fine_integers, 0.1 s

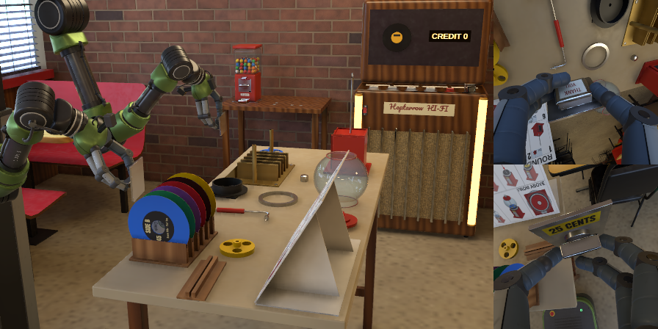R 521 -303 311, 63 3 -78, -10 -99 -12, 26, tips 0 -23 144, 12 35 147, -12 6 140. L 525 295 313, 25 28 -93, 16 93 32, 31, tips 0 25 145, 12 -15 144, -12 -31 147. Base. Camera 1078 -1375 690, -25 92 -28, 97 26 -2
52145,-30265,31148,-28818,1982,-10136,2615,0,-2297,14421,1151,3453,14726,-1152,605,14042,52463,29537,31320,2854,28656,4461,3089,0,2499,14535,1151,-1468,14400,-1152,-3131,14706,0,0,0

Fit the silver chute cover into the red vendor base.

52120,-30173,31230,-28835,1974,-10166,1151,0,-315,13697,1151,70,13627,-1151,559,14027,52436,29633,31321,2850,28648,4452,1593,0,1360,14236,1151,-1481,14395,-1152,-1029,14108,1654,4648,182
